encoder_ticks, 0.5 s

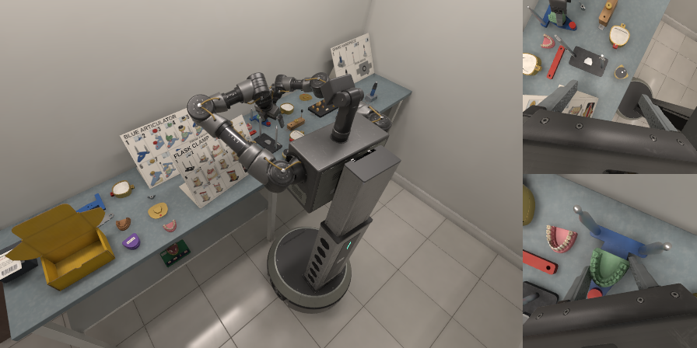R joints 94 5 -121 46 -46 22 -80, 747 -104 38, 27 26 -93, 69 -73 0, 66. L joints 113 25 -74 126 -77 18 -50, 419 54 285, 14 -38 -91, -94 -34 0, 110. Torso joints 708. Base. Camera -437 653 1102, 55 -35 -76, -53 -85 0
3121,2107,676,2572,1520,2296,1137,66,3335,2335,1207,3477,1167,2251,1481,110,708,0,0,2048

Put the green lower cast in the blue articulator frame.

3120,2106,676,2570,1520,2296,1137,78,3335,2335,1207,3476,1167,2251,1480,110,707,0,0,2048
